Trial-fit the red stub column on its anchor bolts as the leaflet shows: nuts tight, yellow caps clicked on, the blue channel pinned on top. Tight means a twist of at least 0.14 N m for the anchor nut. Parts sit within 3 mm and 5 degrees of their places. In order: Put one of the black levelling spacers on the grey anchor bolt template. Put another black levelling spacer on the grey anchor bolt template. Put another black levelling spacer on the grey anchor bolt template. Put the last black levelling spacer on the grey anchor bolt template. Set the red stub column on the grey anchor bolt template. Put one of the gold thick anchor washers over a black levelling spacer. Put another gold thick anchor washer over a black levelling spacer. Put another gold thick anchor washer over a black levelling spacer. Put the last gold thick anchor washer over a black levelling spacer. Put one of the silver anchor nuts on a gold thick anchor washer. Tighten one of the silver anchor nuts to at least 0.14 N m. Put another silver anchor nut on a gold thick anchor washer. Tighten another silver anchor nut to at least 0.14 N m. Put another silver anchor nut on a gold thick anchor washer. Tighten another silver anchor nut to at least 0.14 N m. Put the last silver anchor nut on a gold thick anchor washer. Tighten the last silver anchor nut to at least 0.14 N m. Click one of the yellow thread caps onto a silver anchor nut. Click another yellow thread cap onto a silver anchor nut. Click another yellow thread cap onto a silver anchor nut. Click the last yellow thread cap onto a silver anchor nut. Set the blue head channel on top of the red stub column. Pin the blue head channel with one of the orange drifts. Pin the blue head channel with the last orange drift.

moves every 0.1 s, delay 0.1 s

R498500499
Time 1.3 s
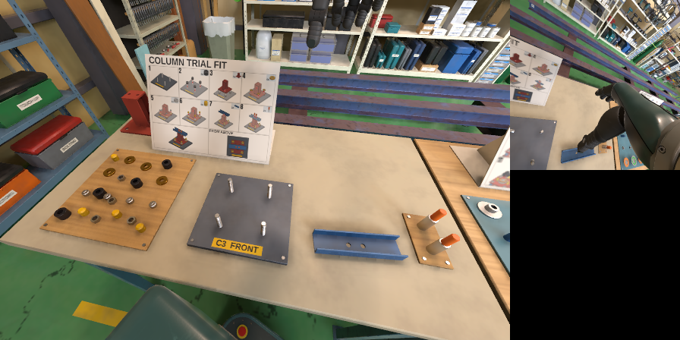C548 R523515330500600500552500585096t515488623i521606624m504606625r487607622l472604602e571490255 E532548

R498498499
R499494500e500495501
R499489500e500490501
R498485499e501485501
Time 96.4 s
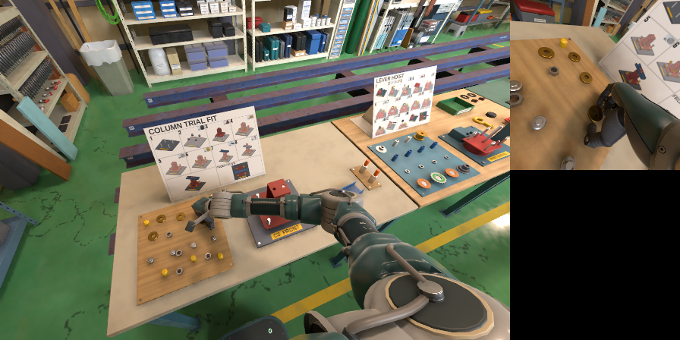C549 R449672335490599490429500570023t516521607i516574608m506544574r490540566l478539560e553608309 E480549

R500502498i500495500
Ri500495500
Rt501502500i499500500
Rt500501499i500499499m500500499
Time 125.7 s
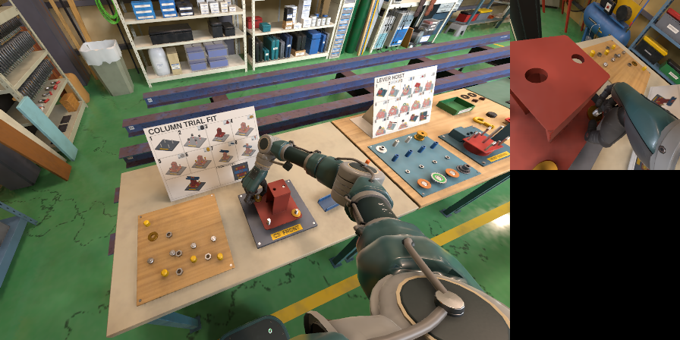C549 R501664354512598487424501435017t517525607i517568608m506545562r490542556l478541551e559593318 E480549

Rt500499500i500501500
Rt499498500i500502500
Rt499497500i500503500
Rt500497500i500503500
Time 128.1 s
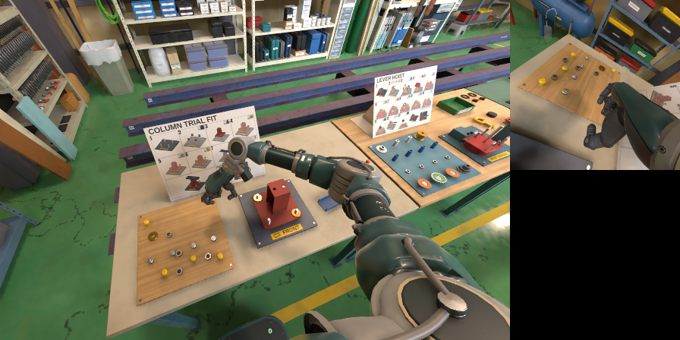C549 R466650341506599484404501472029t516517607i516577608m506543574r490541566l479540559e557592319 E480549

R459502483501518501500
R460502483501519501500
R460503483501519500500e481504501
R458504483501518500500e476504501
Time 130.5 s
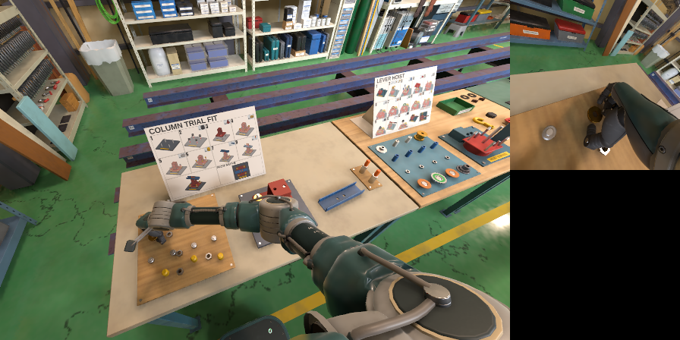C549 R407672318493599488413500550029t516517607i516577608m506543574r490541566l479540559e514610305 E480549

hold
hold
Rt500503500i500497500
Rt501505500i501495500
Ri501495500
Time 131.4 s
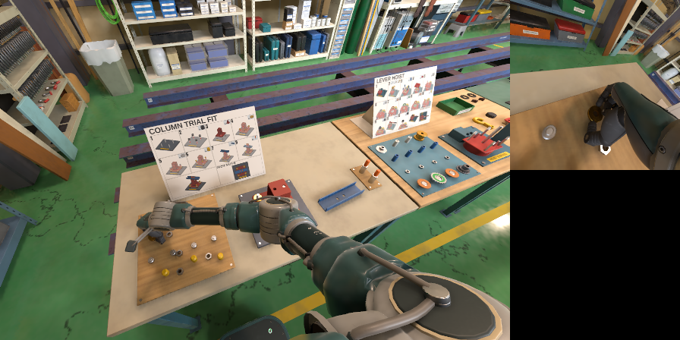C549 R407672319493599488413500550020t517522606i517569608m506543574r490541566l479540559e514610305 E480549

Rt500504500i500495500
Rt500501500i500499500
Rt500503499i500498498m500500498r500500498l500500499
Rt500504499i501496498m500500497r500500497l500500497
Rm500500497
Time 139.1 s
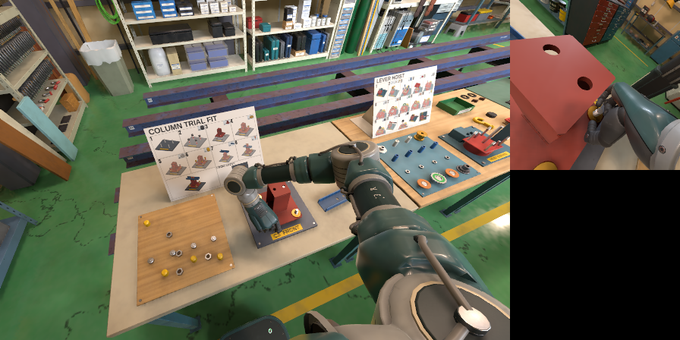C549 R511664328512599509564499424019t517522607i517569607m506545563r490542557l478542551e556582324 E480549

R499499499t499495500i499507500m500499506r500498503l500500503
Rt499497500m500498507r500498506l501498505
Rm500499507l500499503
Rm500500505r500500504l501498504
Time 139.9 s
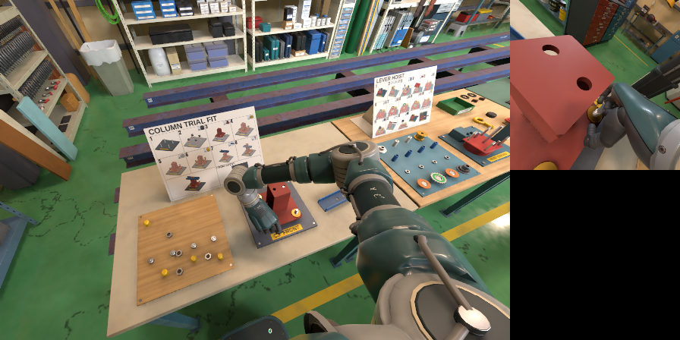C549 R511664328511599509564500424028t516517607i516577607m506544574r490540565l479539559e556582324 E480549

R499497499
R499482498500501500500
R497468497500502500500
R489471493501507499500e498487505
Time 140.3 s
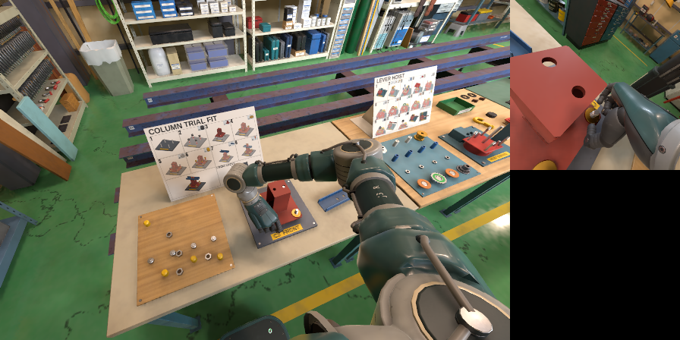C549 R511659328511599509564500423028t516517607i516577607m506544574r490540566l479539559e557580324 E480549

R480481489501513498500
R474489487501516497500
R474494487501515497500
R484497491501509498500
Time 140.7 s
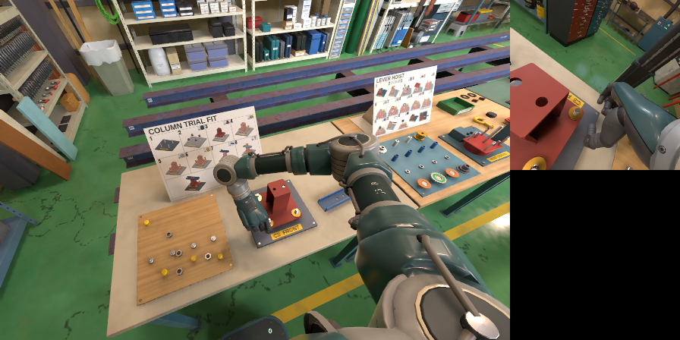C549 R502651323516598508548499412028t516517607i516577607m506544574r490540566l479539559e554577326 E480549

hold
hold
hold
hold
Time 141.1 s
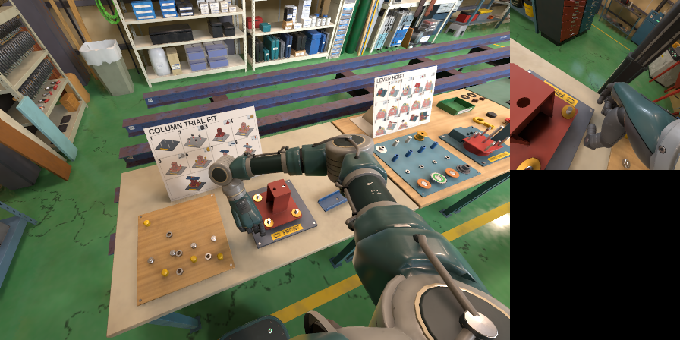C549 R500651322518598508543500410028t516517607i516577607m506544574r490540566l479539559e552578326 E480549

Rt501498504i499503506
Rt502491512i498512514
Rt500481516i499522515
Rt498475512i500523509
Rt499482504
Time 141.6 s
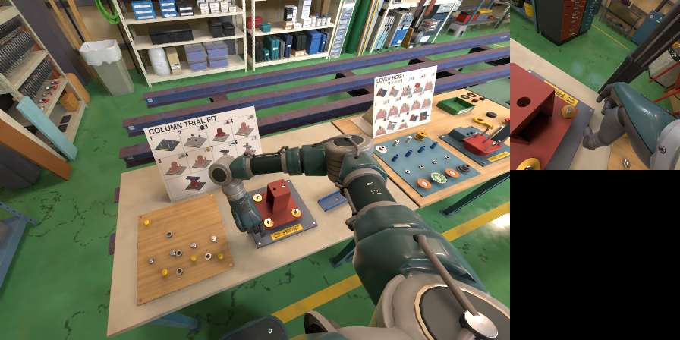C549 R500651322518598508544500410045t518507619i514591622m506544574r490540566l479539559e552578326 E480549

Rt499490500i501505500
Rt499496499
hold
R497500497500501500500t500507501i500498501
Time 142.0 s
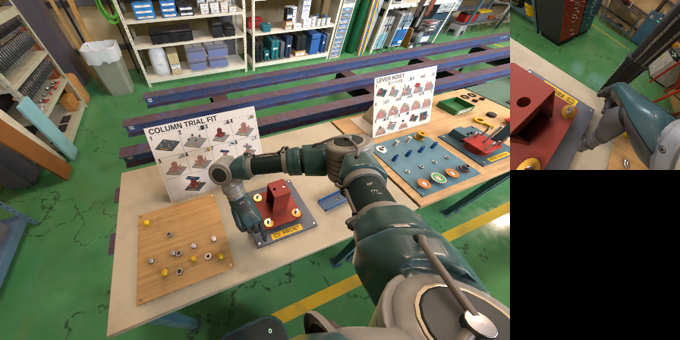C549 R500651322518598508544500410071t515488623i515605624m506544574r490540566l479539559e552578326 E480549

R484500491501507499500t500513502i500492502
R471499485501513498500t500514501i500489501
R466499483501517497500i500489500
R469499485501518497500t500505500i500493499
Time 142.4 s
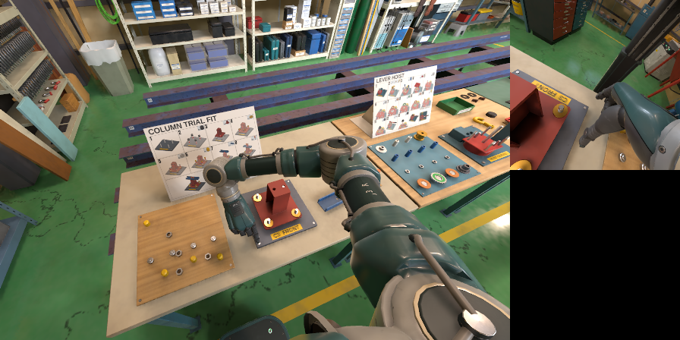C549 R494651319520598507534500406057t515498624i515596627m506544574r490540566l479539559e547580326 E480549

R473500486501518497500i500492499e485506499
R475501486501518498500t500502498i500488500e487505499
R475501487500518498500t500508499i500488500e488505499
R475501487500519497500t500511500i500488500
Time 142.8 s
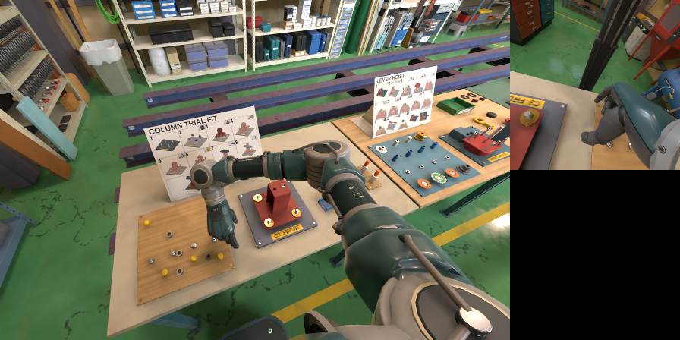C549 R482651313526597502508500400045t515504624i515584625m506544574r490540566l479539559e541583325 E480549

R475502488500519497500t500512500i500495500
R474502487500518497500t500510500i500495500
R473504486500518497500t500499500i500498500
R472507485499518498500t500502500i500492499m500500498r500500498l500500499
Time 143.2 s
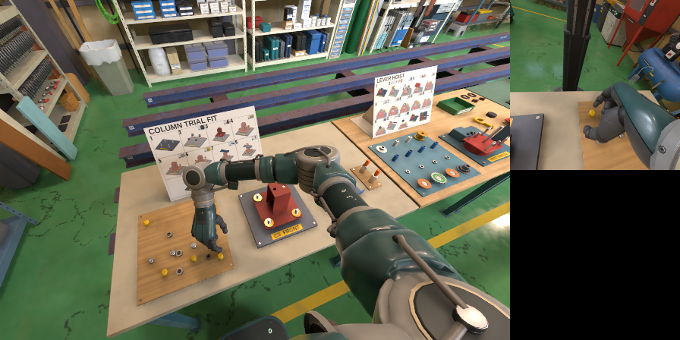C549 R471651307530595494480500402026t515518624i515574625m506544574r490540566l479539559e536586324 E480549

R474515487499516498500t500502500i500499500m500499500r499500500l500499500
R479521489500512498500t500505500m500500501r500500501l500500501e486511493
R487515493500507499500t500502500i499500500m500500501r500500501l500500501
Rt500505499i500494499m500500499r500500499l501501499
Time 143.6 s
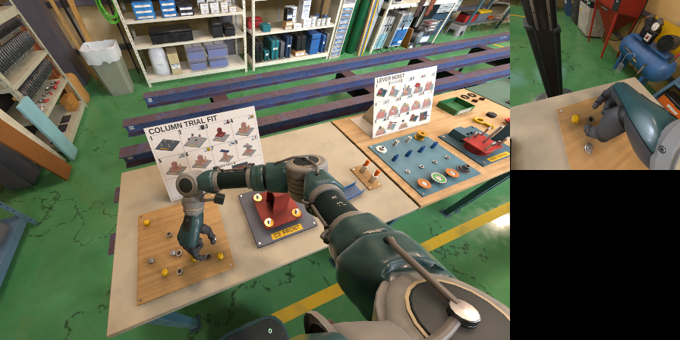C549 R461658302531594485458500409022t515520624i515571625m506543574r490540566l478539559e530591322 E480549

Rt500501500i500499500m499500500r500500499l501500500
Rt500501500i500502500m500500501r500500501
R500501498m500500501r500500501
R499508498501501501500
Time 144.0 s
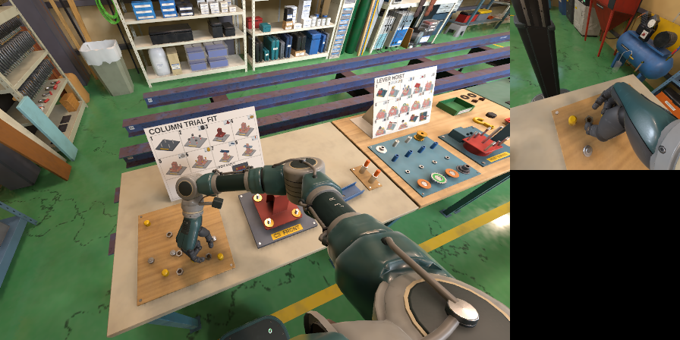C549 R460659301531594484456500410019t515522624i515569625m506543574r490540566l479539560e529592321 E480549

R500515499
R501516499
R500513498
R499510499
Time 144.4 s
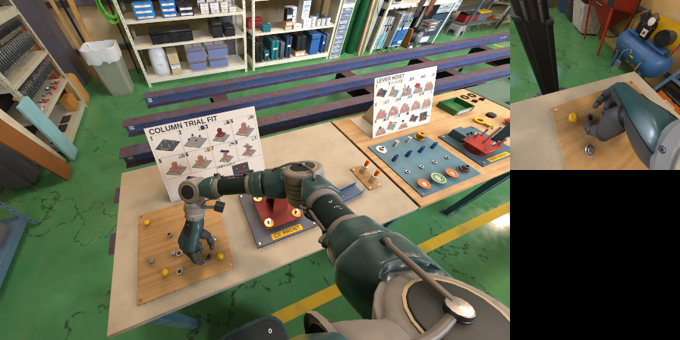C549 R460664301530594485455500411020t515522624i515571625m506543574r490540566l479539560e529594320 E480549

R499508499
R500505499
hold
hold
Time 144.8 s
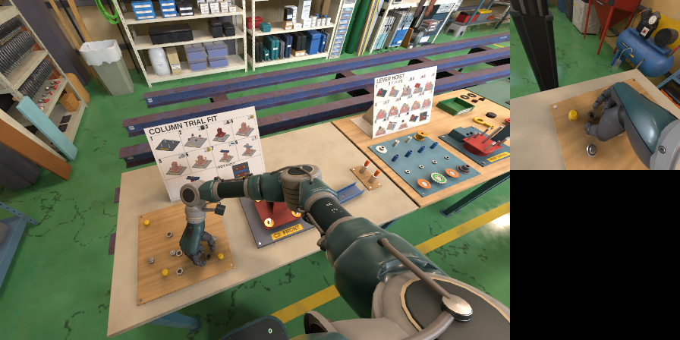C549 R460667302530594485455500411020t515522624i515571625m506543574r490540566l479539560e528596319 E480549

Rt500505500i500496500
hold
hold
Rt500505500i500496500
hold
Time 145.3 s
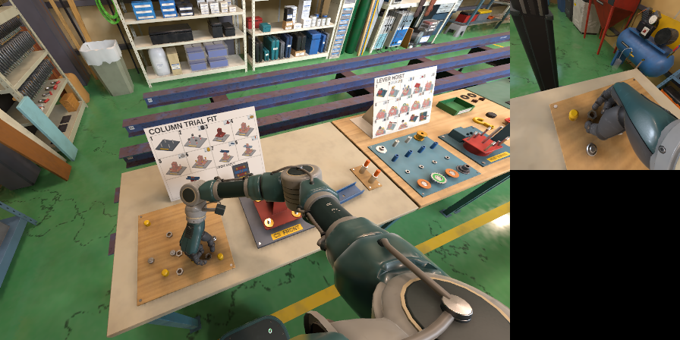C549 R460667302530594485455500411015t516525624i515567625m506543574r490540566l479539560e528596319 E480549

Rt499505500i500496500
Rt499505500i500496500
Rt499506499i500496500
Rt499506499i500496500
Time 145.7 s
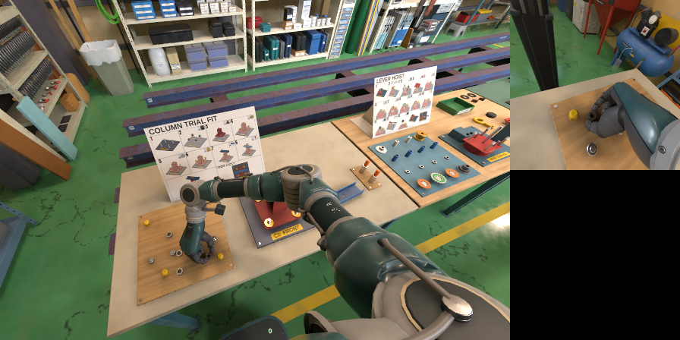C549 R460667302530594485455500411010t516528625i515563625m506543574r490540566l479539560e528596319 E480549

Rt499506499i500496500
Rt499504499i500497499
Rt500509497i501492497m500500498r500500498l500500498
Rt500514495i502487495m500500497r500500497l500500497
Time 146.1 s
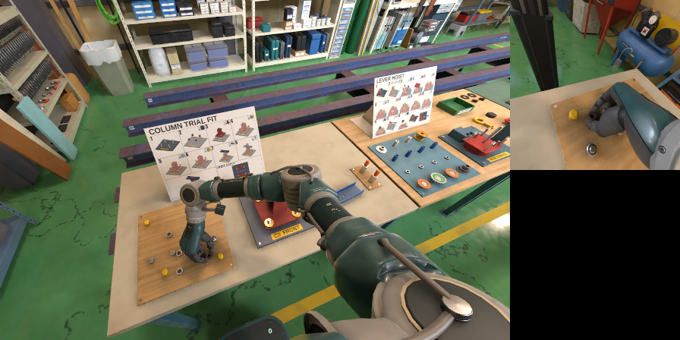C549 R460667302530594485455500411007t516530625i515561625m506543574r490540566l479539560e528596319 E480549

Rt500515496m500500497r500500497
Rm500500497r500500497l501500497
Rm500500497r500500497
Rm500500497r500500497l501501498
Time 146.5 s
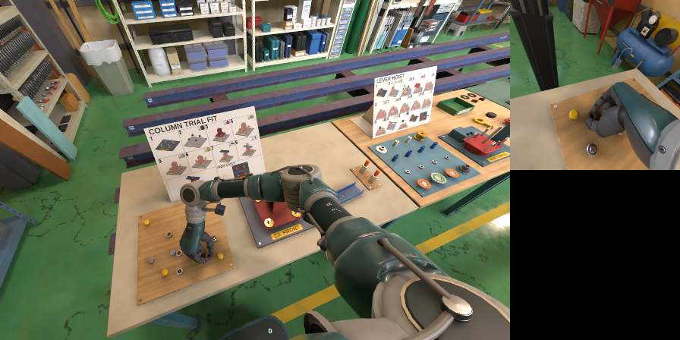C549 R460667302530594485455500411006t516531624i516560625m506544570r490540562l479539556e528596319 E480549

Rm500500497r500500497l500500498
hold
R499497498t501513496i502489496m500500497r500501497l500500498
R499490498t501512497i502490497m500500497l500501498
R503481503500501500500t500509497i501492497m500500497
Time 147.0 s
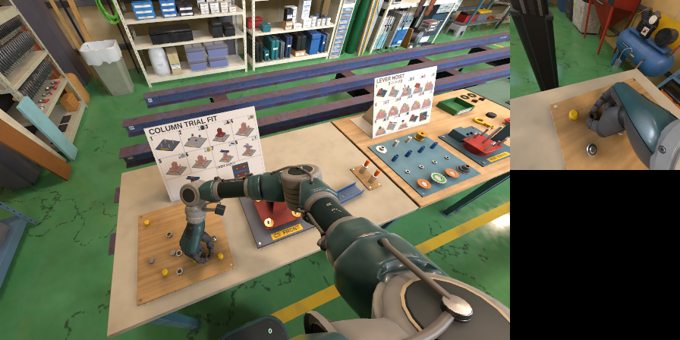C549 R460667301530594485455500411006t516531624i516560625m507544567r490540559l479539553e528596319 E480549

R510476510500503500500t500505499i500496499m500501498r499501499l500501499e516486509
R517475521500506500500t500504499i500496499m500501500r499502500l500501500e522484510
R523478533499508500500m500500502r500501501l500500501e525485508
R525482542499510499500r500500502e524487506
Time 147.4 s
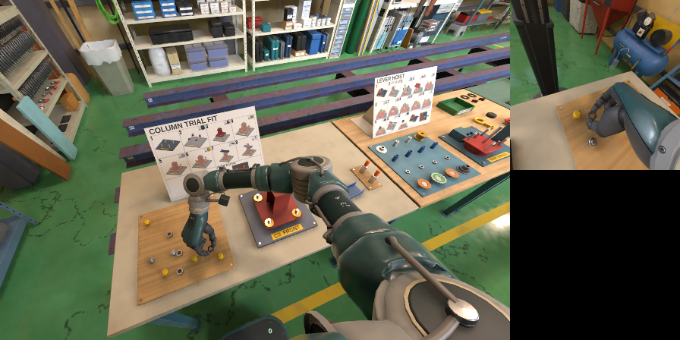C549 R464658306529594484451500413007t515531624i515561625m507545564r490542557l478541552e535591322 E480549

R524487546500511499500t501504499m500500502l501500502e519489504
R523490547500512499500e515490503
R523492547500512500500e512491503
R524492547500512500500
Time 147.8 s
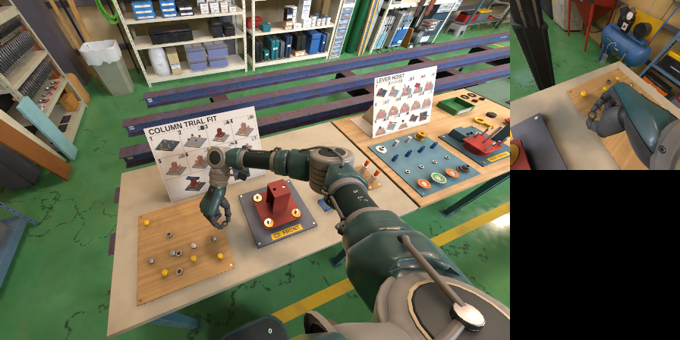C549 R474652326527594478437500422007t516531624i515561625m507544566r490542559l479541554e544586324 E480549

R526491546500512499500
R529489544500512499500
R532488540501511500500
R537487536501510500500
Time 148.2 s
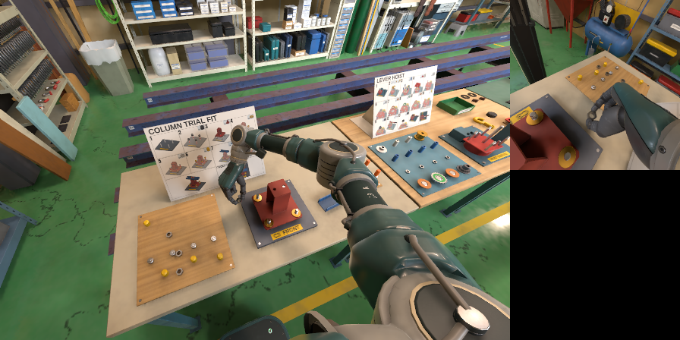C549 R485648346522594473424499435007t516531624i515561625m507544566r490542559l479541554e548582325 E480549

R541485531501509500500m500499501r500500501l500499501e514488502
R544484525501509500500e520485500
R547485518501508500500
R550491511501506500500
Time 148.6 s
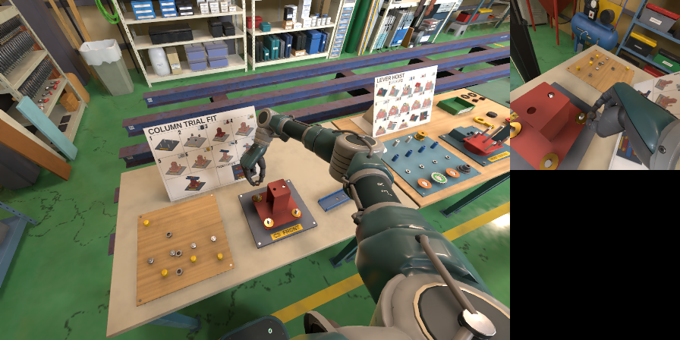C549 R503642361518594471415499447007t516531624i515561625m507544567r490542560l479540555e556577325 E480549

R551500503501505500500
R541514499500505499500
R525529498500504499500
R510530497
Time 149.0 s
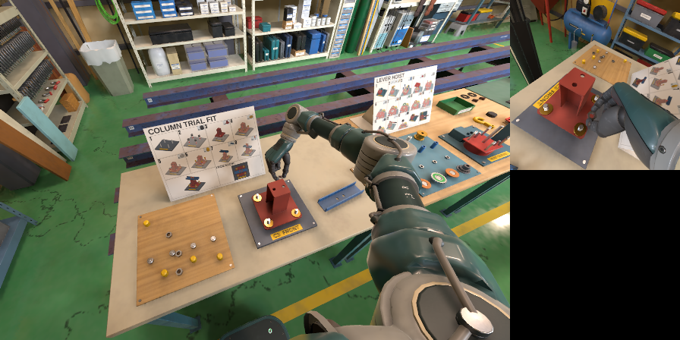C549 R523642364515594470411500455006t516531624i515561625m507543567r490542560l478540555e568576321 E480549

R502515497500501500500
R500502498
hold
hold
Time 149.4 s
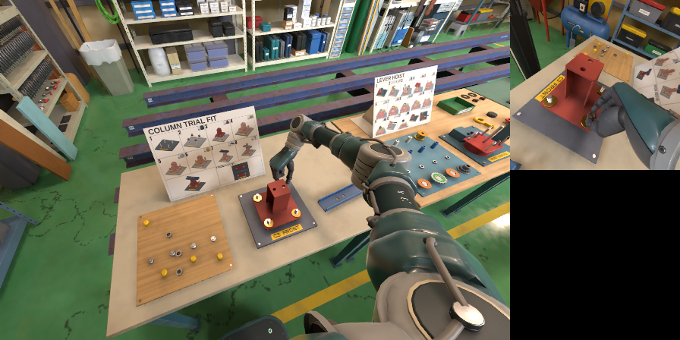C549 R526650364514594470410499457006t516531624i515561625m507543567r490542560l478540555e567580320 E480549

hold
R499501498503500500500
R499502497504500501500
R500503497503500501500
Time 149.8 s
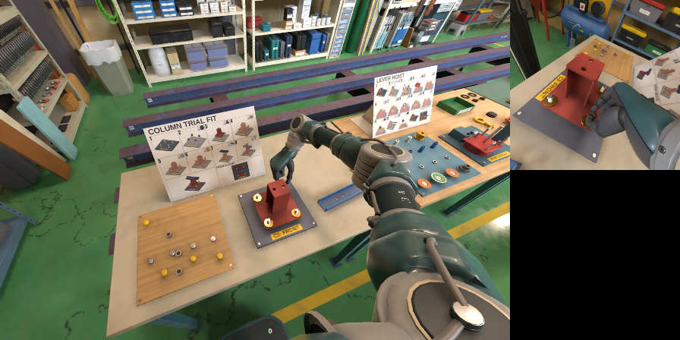C549 R526651364514595471410500457006t516531624i515561625m507543567r490542560l478540555e568580320 E480549

R500504498
R499505499
R499506499
R499509498
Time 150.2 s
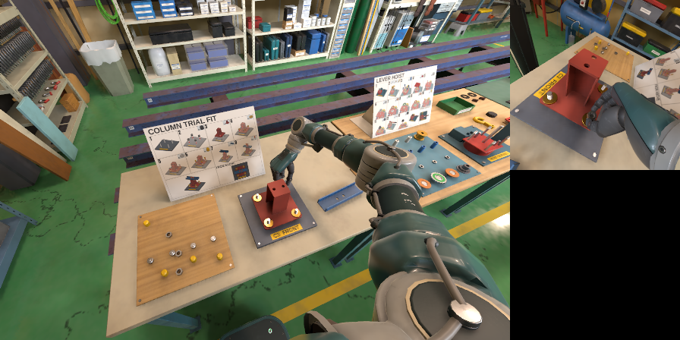C549 R526653364513596474410500457006t516531624i515561625m507543567r490542560l478540555e569581319 E480549

R500510498
R500507498
hold
Rt500504499i501494498
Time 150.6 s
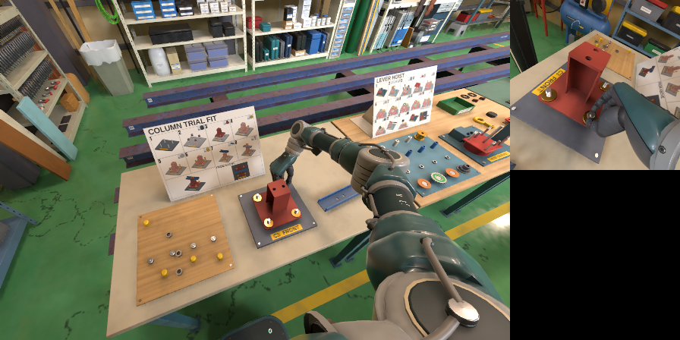C549 R526657364513596473410500457006t516531624i515561625m507543567r490542560l478540555e567583319 E480549

Rt500505499i501493498m500501499r500500499l500501499
R500500498500502500500t500507498i501492497m500501498r500500498l500501498e499498502
R500500499498514499500t500508498i501491498r500501497e507500498
R501500500496526499500t500509497i501491497m500501497l500501498
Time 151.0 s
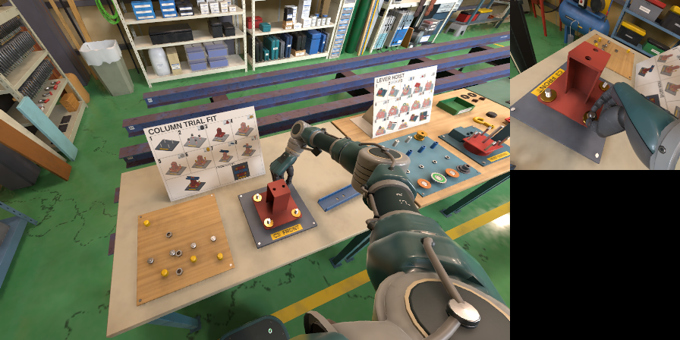C549 R526657364512595473408500460006t516531624i516561625m507544566r490542559l478541553e568582320 E480549

R502500500497532500500r500501498l500501498
R503500499499533500500t500509498e534496483
R503500499500534500500
R502500498500532500500
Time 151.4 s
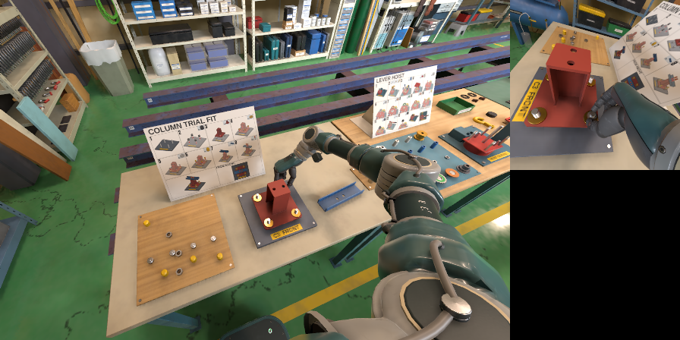C549 R526657364498594466400500506006t516532624i515561625m507545563r490543557l478542551e579582314 E480549

R501499498500520500500
hold
hold
Rt501504499i501492498
